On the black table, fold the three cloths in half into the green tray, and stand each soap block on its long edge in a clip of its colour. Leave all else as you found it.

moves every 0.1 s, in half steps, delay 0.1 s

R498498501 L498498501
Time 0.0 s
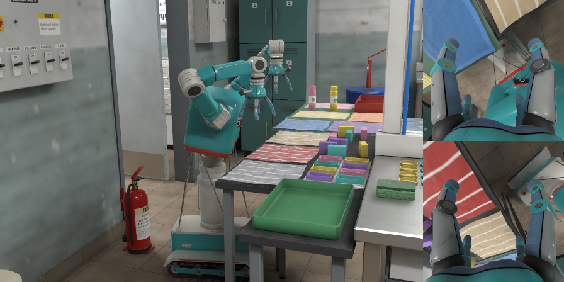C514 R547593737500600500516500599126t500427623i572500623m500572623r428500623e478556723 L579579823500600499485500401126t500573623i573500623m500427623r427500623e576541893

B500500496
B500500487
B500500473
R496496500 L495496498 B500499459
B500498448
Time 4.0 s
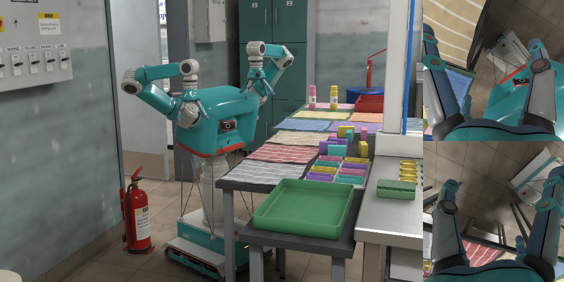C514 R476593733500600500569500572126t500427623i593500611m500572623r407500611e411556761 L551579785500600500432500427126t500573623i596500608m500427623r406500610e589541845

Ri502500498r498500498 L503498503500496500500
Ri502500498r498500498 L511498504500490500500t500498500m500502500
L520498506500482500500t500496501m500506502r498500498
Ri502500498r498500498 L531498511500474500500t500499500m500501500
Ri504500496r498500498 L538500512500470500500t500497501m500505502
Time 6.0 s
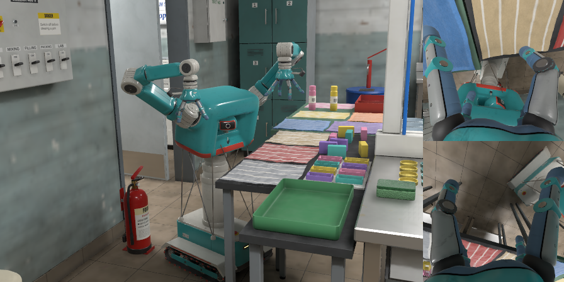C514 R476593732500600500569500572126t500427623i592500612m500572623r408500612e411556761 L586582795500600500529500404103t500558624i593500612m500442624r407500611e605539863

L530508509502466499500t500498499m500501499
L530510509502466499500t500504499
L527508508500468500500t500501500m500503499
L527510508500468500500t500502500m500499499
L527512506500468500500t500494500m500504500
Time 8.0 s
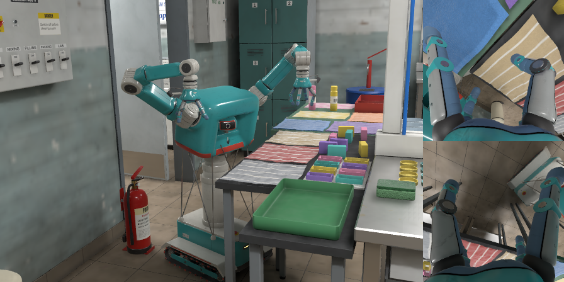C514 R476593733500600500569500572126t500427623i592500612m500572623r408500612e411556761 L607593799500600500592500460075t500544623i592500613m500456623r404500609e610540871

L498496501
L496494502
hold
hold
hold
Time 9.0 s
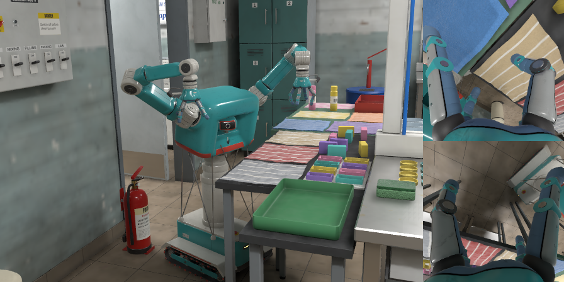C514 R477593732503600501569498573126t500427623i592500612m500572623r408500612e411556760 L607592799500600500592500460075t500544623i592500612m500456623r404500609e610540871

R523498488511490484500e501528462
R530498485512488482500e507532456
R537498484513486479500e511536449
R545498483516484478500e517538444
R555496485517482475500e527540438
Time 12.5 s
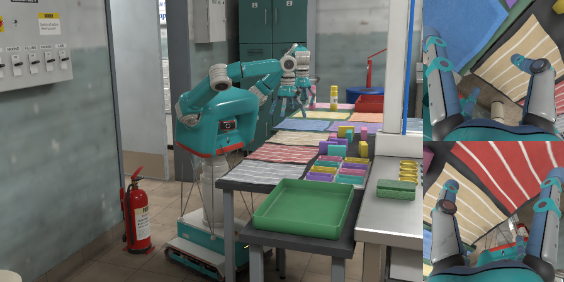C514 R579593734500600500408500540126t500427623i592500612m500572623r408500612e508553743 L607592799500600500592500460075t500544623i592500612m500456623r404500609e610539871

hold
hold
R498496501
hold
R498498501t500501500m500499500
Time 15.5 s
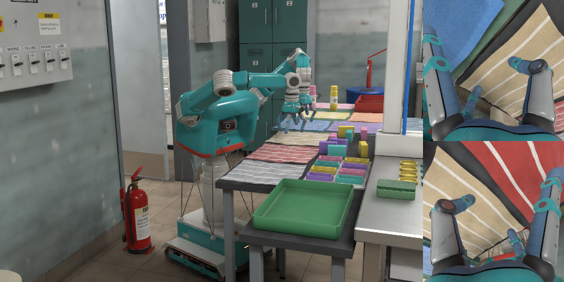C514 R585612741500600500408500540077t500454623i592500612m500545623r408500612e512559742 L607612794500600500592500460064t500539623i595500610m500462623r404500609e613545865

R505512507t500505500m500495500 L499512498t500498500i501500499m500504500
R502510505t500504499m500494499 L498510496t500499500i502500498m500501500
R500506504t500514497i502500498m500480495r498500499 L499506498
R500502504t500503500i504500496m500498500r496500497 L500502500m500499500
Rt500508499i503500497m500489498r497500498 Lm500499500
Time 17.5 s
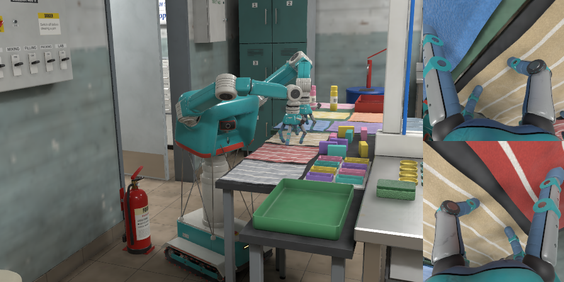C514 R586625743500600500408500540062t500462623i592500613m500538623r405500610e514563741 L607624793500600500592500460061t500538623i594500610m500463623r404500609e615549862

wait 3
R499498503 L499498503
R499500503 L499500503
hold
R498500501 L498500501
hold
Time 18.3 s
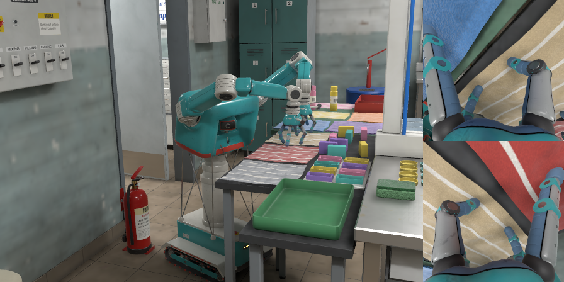C514 R586626743500600500408500540062t500462623i592500613m500538623r405500610e514564740 L608624793500600500592500460061t500538623i594500610m500463623r404500609e615549861

hold
hold
R498500501 L500498500
hold
R498502501 L498500501
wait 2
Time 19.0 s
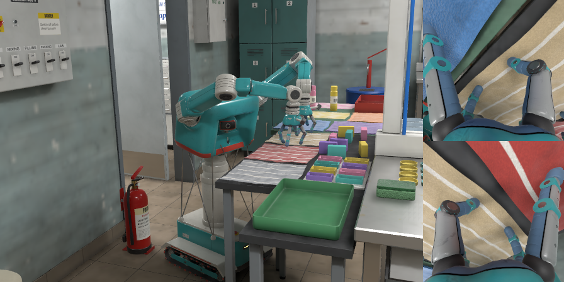C514 R586626743500600500408500540062t500462623i592500613m500537623r405500610e514564740 L607625793500600500592500460061t500538623i594500610m500463623r404500609e615550861

Rm500501501
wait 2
L500500500
hold
L499500503
L499500503
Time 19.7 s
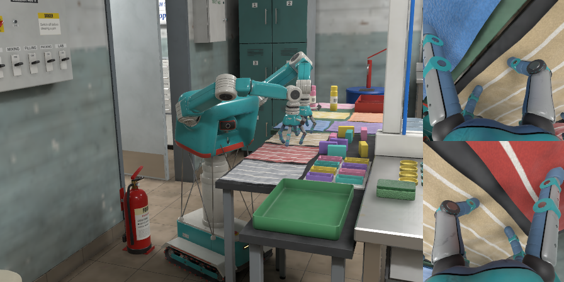C514 R586626743500600500408500540062t500462623i592500613m500537623r405500610e514564740 L608625793500600500592500460061t500538623i594500610m500463623r404500609e615550861

hold
hold
hold
Rm500502501
L500500500
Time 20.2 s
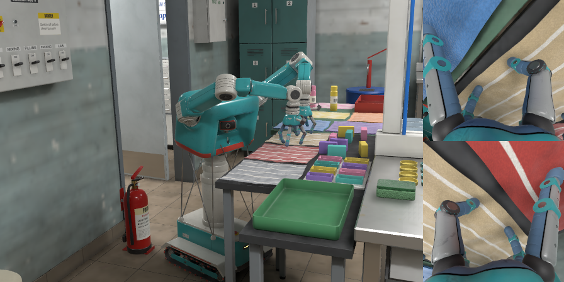C514 R586626743500600500408500540062t500462623i592500613m500537623r405500610e514564740 L608626793500600500592500460062t500538623i594500610m500463623r404500609e615550861

hold
L498500501
R500504500
Rt500501501
hold
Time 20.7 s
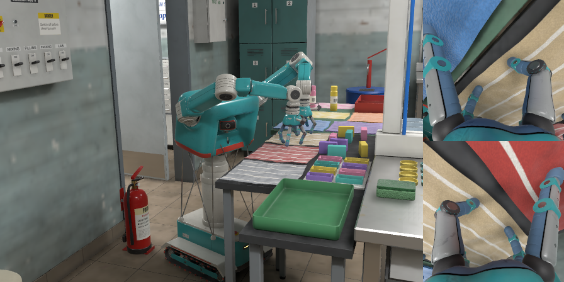C514 R586626743500600500408500540062t500462623i592500613m500537623r405500610e514564740 L607626793500600500592500460061t500538623i594500610m500463623r404500609e615550861

hold
R498504501t500502500i505500496m500499500r499500499 Li502500498
Rt500506498i504500497m500492498 Lt500493499i501500499m500509499r501500501
Rt500511497i501500499m500485496r502500502 L500500500t500487497i498500501m500518496r504500504
Rt500511497i496500503m500484496r505500504 Lt500482495i496500503m500525492r505500504
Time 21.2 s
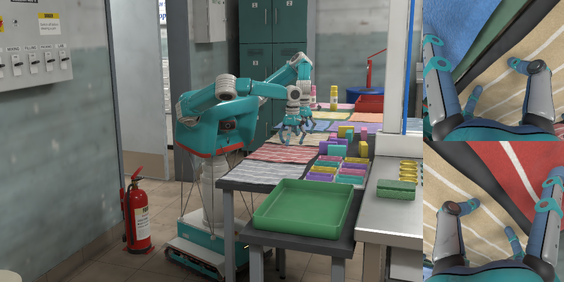C514 R586626743500600500408500540060t500463624i594500611m500537623r406500610e514564740 L607626793500600500592500460060t500537623i594500610m500463623r404500609e615550861

Ri495500504m500490498r506500505 Lt500488496i494500504m500518494r506500505
Rt500495501i504500497m500509502r496500497 Lt500509502i502500498m500489503r497500497
Rt500494502m500510503 Lt500512504i506500496m500483506r496500497
Rt500493503r496500497 Lr495500496
Rt500494502m500506502r497500497 Lt500505502
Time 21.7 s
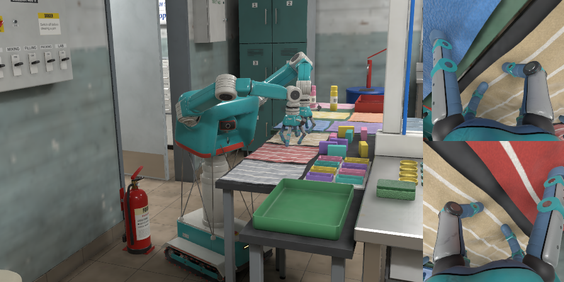C514 R586626743500600500408500540046t500470622i594500611m500529621r407500612e514564740 L608626793500600500592500460043t500530622i588500615m500474621r409500613e615550861

Rt500494502 Li505500495m500495501r497500497
Rt500497501m500502501r498500498 Lt500501501i504500496m500497501r497500497
hold
Rt500503500m500495500 Lt500496499i502500499m500505499
Rt500512496i497500502m500482494r503500503 Lt500487496i499500502m500518494r499500500
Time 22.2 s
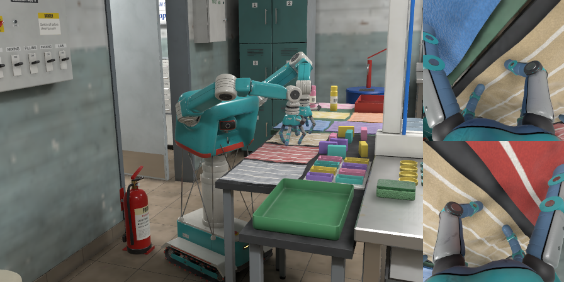C514 R586626743500600500408500540049t500469623i596500609m500531622r404500609e514564740 L607626793501600500592499460050t500532623i595500609m500468623r406500611e615550861

Rt500521492i495500504m500470487r505500504 Lt500479491i496500504m500529487r502500502
Rt500521491i495500504m500472486 L498500501t500481492m500526488r505500504
Rt500491504i503500498m500512505r498500498 Lt500509504i501500499m500488505r497500497
Rt500484507 Lt500516507
hold
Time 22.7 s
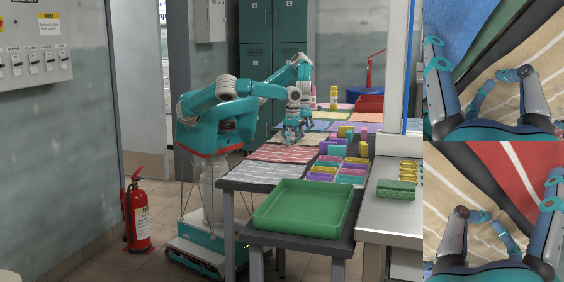C514 R586627743500600500408500540006t500487617i593500612m500507613r408500612e514564740 L607626793500600500592500460008t500514617i593500611m500492614r409500613e615550861

Rt500489503 Lt500508502i503500497
Rt500491502m500507502 Lt500506501m500495501
R500498500t500491501m500507501 L500498500m500495501
Rt500491501m500507501 Lt500506500i503500497m500495501
Rt500492501m500507501 Li502500498m500495501
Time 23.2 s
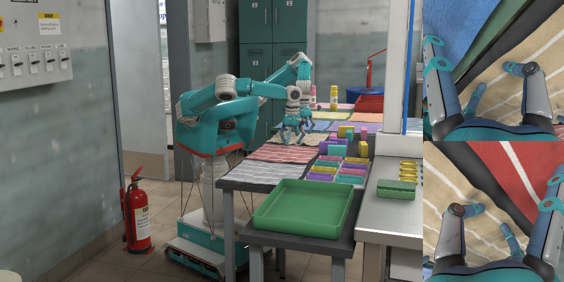C514 R586626743500600500408500540041t500472622i596500608m500527622r404500609e514564740 L607626793501600500592499460043t500529623i594500610m500473622r404500608e615550861

Rt500495501
Rt500497501 Lm500495501
Lt500498500
R498500501t500499501 L498500501t500498501
R498502501m500503502 L498502501t500498501
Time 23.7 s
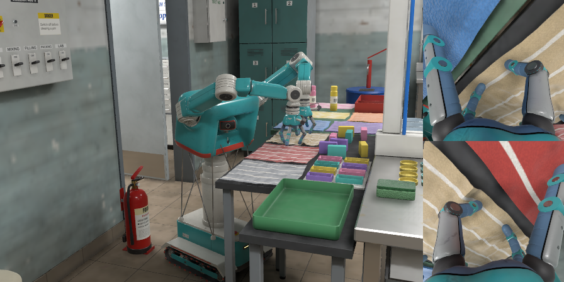C514 R586626743500600500408500540050t500467623i596500608m500531623r404500609e514564740 L608626793500600500592500460048t500532623i594500611m500471623r404500608e615550861

Rt500500501 Lm500496502
R498504501 Lt500498500
Rt500501500
Rt500502500m500503501
Lt500498500
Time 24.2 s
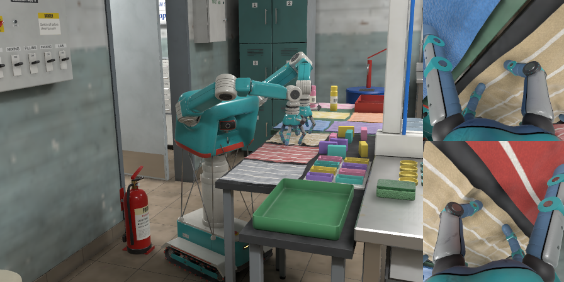C514 R586626743500600500408500540049t500468624i596500608m500530623r404500609e514564740 L608626793501600500592499460047t500531623i594500611m500471623r404500608e615550861

hold
Rt500503500m500502501 Lt500497499
hold
Rt500503499
Rt500504499
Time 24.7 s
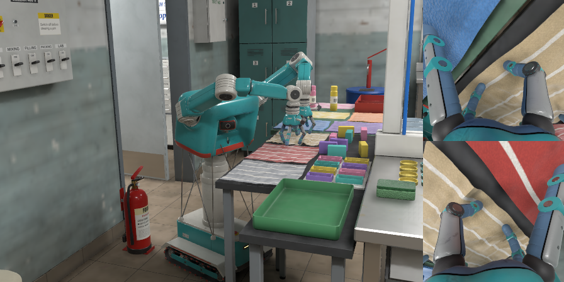C514 R586626743500600500408500540049t500468624i596500608m500531624r404500609e514564740 L608626793500600500592499460045t500529623i594500611m500471623r404500608e615550861

Rm500501500 L498504501t500501500m500495501
hold
hold
Lt500501501m500494502
Rm500501501
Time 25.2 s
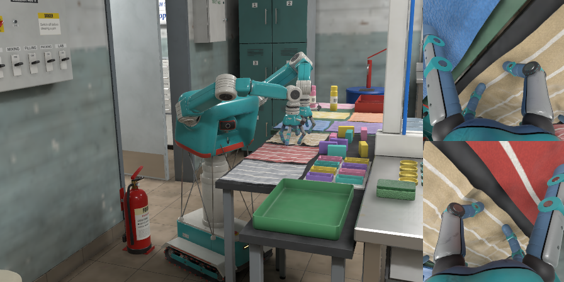C514 R586626743500600500408500540046t500471623i596500608m500531623r404500609e514564740 L607626793500600500592500460044t500529623i594500611m500471623r404500608e615550861

Lt500502501
hold
Rm500500501
Rt500501500
Lt500503501m500493502
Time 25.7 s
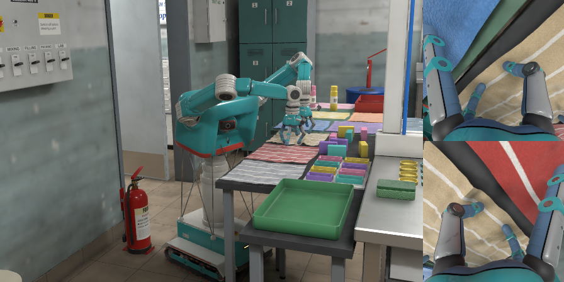C514 R586626743500600500408500540046t500471623i596500608m500530623r404500609e514564740 L607626793500600500592500460044t500529623i594500611m500471623r404500608e615550861

hold
Rt500501499
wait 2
Rt500499500 Lt500504501m500492502
Rt500499501
hold
Rm500501500
Rt500499500
hold
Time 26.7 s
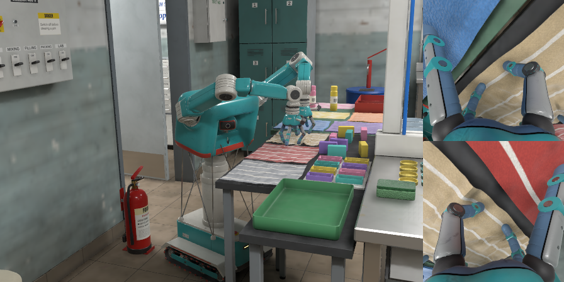C514 R586626743500600500408500540045t500472623i596500608m500530623r404500609e514564740 L607626793501600500592499460045t500529623i594500611m500471623r404500608e615550861

Rt500498501 Lt500504501m500491503
hold
hold
Rt500497501
Rm500500501
Lm500490502
Rt500496501 Lt500502500
hold
hold
Rt500496501 Lt500501500i503500497
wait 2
Lt500499500m500489501
Rt500495501m500501501
hold
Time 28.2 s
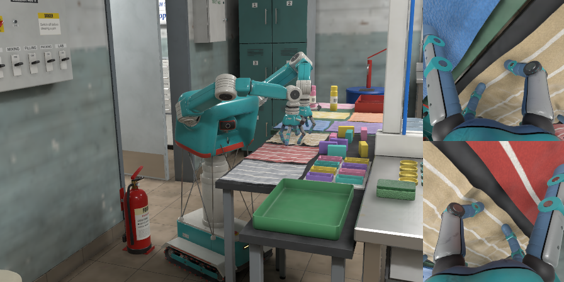C514 R586626743500600500408500540045t500471623i596500608m500529623r404500609e514564740 L608626793500600500592500460048t500531623i594500611m500470623r404500608e615550861

Lm500490502
Lt500499500
Lm500492502
hold
hold
Lm500493502
Rt500497501 Lt500498500
Rm500502500
Lm500494502
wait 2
Lt500498500m500495502
Rm500501501
hold
Lm500495502
Lt500497499
hold
Lm500496502
Lt500501500
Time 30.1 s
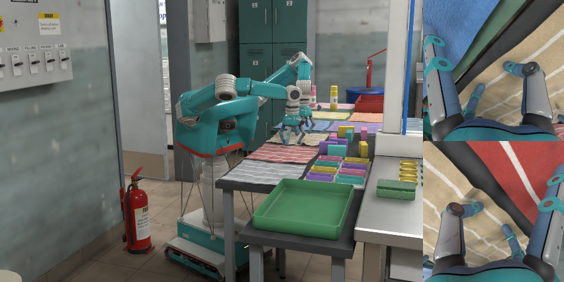C514 R586626743500600500408500540046t500470623i596500608m500530623r404500609e514564740 L607626793500600500592500460045t500528623i594500611m500470623r404500608e615550861

hold
hold
hold
Lt500501500
Rt500497501
hold
hold
Lm500495501
hold
hold
hold
hold
hold
hold
hold
hold
Lt500501501
hold
hold
hold
hold
hold
hold
hold
hold
Rm500502501
hold
Lt500502500
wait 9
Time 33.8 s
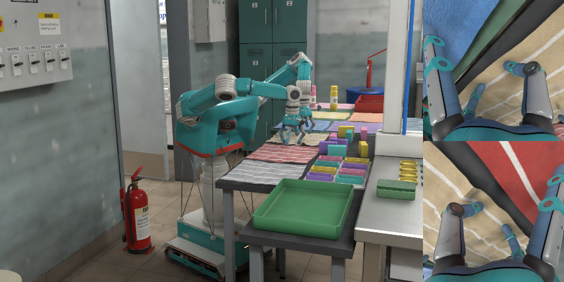C514 R586626743500600500408500540046t500470623i596500608m500530623r404500609e514564740 L607626793500600500592500460046t500530623i594500611m500470623r404500608e615550861

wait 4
Rt500498501
hold
hold
Lt500501501
hold
hold
hold
Rt500497500
hold
hold
hold
Lt500502500
hold
hold
hold
Rt500499501m500502500
hold
hold
hold
Rm500501501
hold
hold
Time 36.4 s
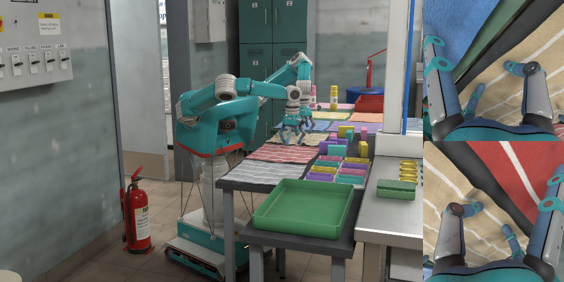C514 R586626743500600500408500540046t500470623i596500608m500530623r404500609e514564740 L607626793500600500592500460046t500530623i594500611m500470623r404500608e615550861

hold
Rm500501501
hold
Rt500499501
hold
Rt500499500
hold
hold
hold
Rm500501500
hold
hold
hold
Rm500500501 Lt500501501
Rt500500501
hold
hold
Lm500495502
hold
hold
Rt500499500 Lt500502500
hold
Rm500499500
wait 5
Lt500501500m500494501
Rt500500499
hold
hold
Lt500500501m500494502
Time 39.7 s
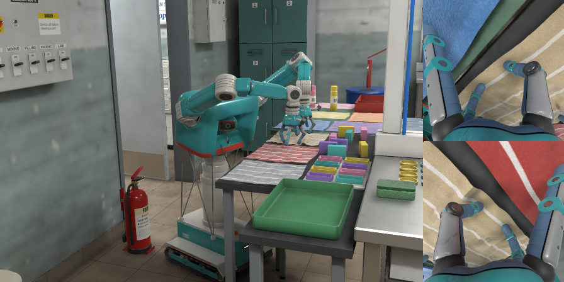C514 R586626743500600500408500540046t500470623i596500608m500530623r404500609e514564740 L607626793500600500592500460046t500530623i594500611m500470623r404500608e615550861

hold
hold
Lt500501500
Rt500501501
hold
hold
Rt500501500
hold
hold
Lm500495502
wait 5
Rt500501500
hold
Rm500499499
Lm500494501
hold
Rm500499500
hold
R498504501
hold
hold
Lm500495502
Rm500499501
hold
hold
Rm500500501
hold
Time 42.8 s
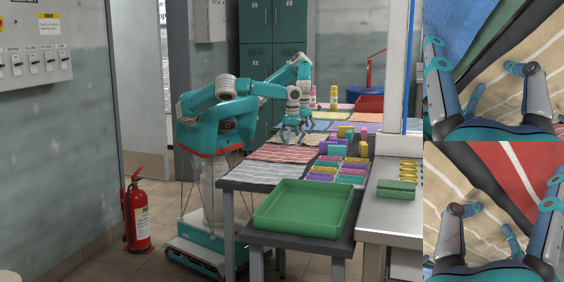C514 R586626743500600500408500540045t500470623i596500608m500529623r404500609e514564740 L607626793500600500592500460046t500530623i594500611m500470623r404500608e615550861

hold
hold
hold
hold
Rm500501500
hold
hold
hold
hold
Rm500501501
hold
hold
hold
hold
hold
hold
hold
Rm500502501
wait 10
Lt500500501
hold
Rm500503501
hold
Lt500501500
hold
hold
Lm500496502
hold
hold
hold
hold
hold
Lt500501499m500495501
hold
hold
Lt500499500
hold
hold
Rt500500499
hold
hold
Rm500504501 Lt500500501
Rt500500501
hold
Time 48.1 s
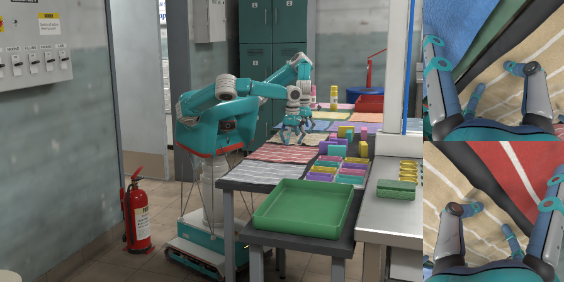C514 R586626743500600500408500540045t500470623i596500608m500529623r404500609e514564740 L607626793500600500592500460046t500530623i594500611m500470623r404500608e615550861

hold
Li503500497
hold
hold
hold
hold
hold
hold
Lt500501500
L499504503
hold
hold
Rt500499501m500504502
hold
hold
Lt500500499
hold
Rt500499500
hold
Lt500500501
hold
Rm500505501
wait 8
Rt500498500 Lm500495502
hold
hold
hold
hold
hold
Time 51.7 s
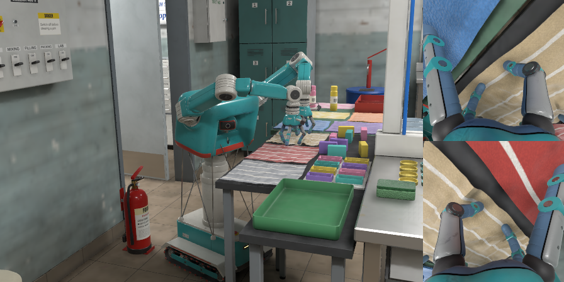C514 R586626743500600500408500540046t500471623i596500608m500530623r404500609e514564740 L607626793500600500592500460046t500530623i594500611m500470623r404500608e615550861

Rm500506501
hold
Rt500499501
hold
hold
Rm500505502
hold
hold
hold
Lt500500499
hold
hold
Rt500498501
Lm500494501
Lt500500501
hold
Rt500497500
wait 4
Lt500501500
Lm500495502
R498504501t500499501 L498502501
R498502501
hold
hold
Lt500501501
hold
Rt500499500
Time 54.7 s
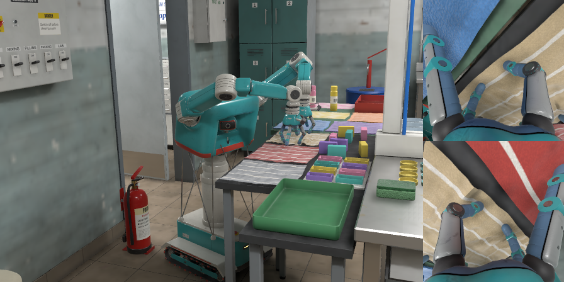C514 R586626743500600500408500540046t500470623i596500608m500530623r404500609e514564740 L607626793500600500592500460046t500529623i594500611m500470623r404500608e615550861

hold
hold
hold
Rm500506501 Lt500502500
hold
hold
hold
L499502503
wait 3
Rt500500501
hold
hold
R498502501
Rt500499500m500504501 Lt500500501m500494501
Rm500503501 Lt500499500
L499500503
hold
R498500501t500499500m500503501
Rm500502501 L498500501t500501500
hold
hold
Rm500502501
hold
Lm500496502
Rt500500499m500501500 L499498503
hold
Lm500497501
Lt500499500
Rt500500501
Lm500497500
hold
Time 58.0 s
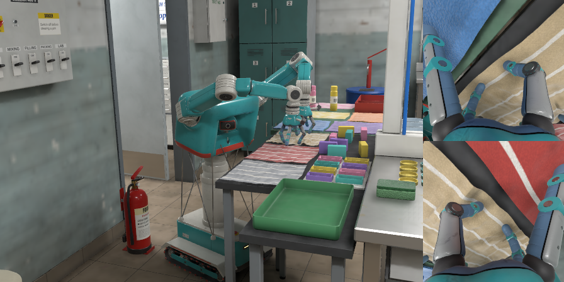C514 R586626743500600500408500540047t500470623i596500608m500531623r404500609e514564740 L607626793500600500592500460047t500529623i594500611m500469624r404500608e615550861

hold
R498498501 Lm500498500
Rm500500501
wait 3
Rt500501500 Lt500501500m500499501
L500496500
hold
R500498500m500500499
L498498501m500501500
hold
Rt500499500
Lm500501499
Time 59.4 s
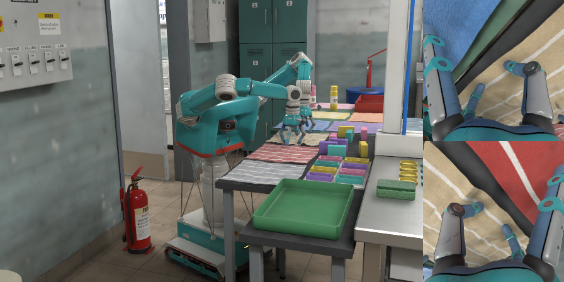C514 R586626743500600500408500539045t500471623i596500608m500530623r404500609e514564740 L607626793500600500592500460048t500530623i594500611m500469624r404500608e615550861

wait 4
R499496503 L498496501
hold
hold
R498496501 L498496501
hold
R498494501
L501494502
hold
hold
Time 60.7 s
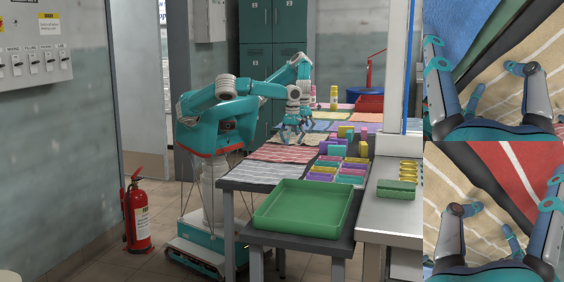C514 R586625743500600500408500539046t500470623i596500608m500530623r404500609e514563740 L607625793500600500592500460047t500530623i594500611m500470623r404500608e615550861

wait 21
R500496500 L498496501
R500494500
R499494503 L498494501
R499492503 L498492501
R498492501 L498492501
R498492501 L498492501
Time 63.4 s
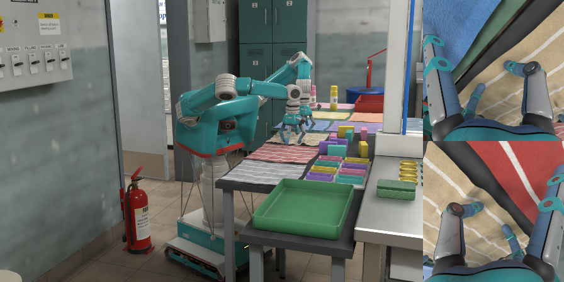C514 R586625743500600500408500540046t500470623i596500608m500530623r404500609e514563741 L607625793500600500592500460047t500530623i594500611m500470623r404500608e615550861

R498492501 L498492501
R498492501 L500492500
R500492500 L500492500
R500490500 L499492503
L499492503
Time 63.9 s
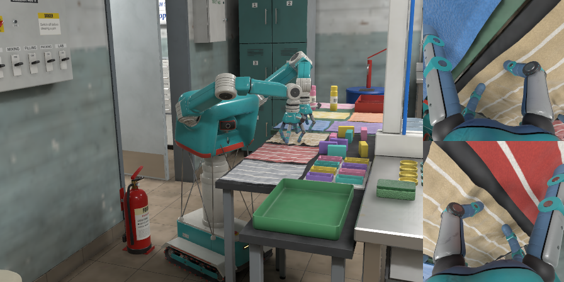C514 R586623743500600500408500540046t500470623i596500608m500530623r404500609e514563741 L607623793500600500592500460047t500530623i594500611m500470623r404500608e615549861

R499492503 L498492501
hold
L498496501
R498496501
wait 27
Rt500505500m500496500 Lt500495500i502500498m500504500
hold
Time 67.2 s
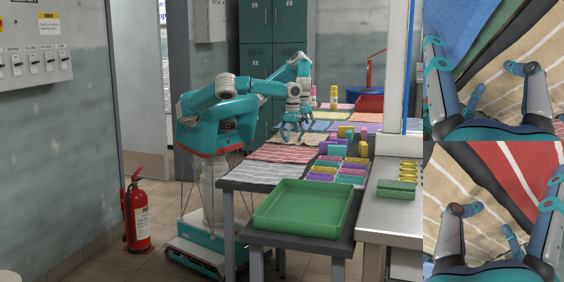C514 R586622743500600500408500540046t500470623i596500608m500530623r404500609e514562741 L607622793500600500592500460047t500530623i594500611m500470623r404500608e615549862

Rt500505500m500496500 Lt500495500m500504500
Rt500505500m500496500 Lt500495500m500504500
Rt500505500m500496500 Lt500495500m500504500
Rt500505500m500496500 Lt500495500i503500497m500504500
Rt500505500m500496500 Lt500495500m500504500
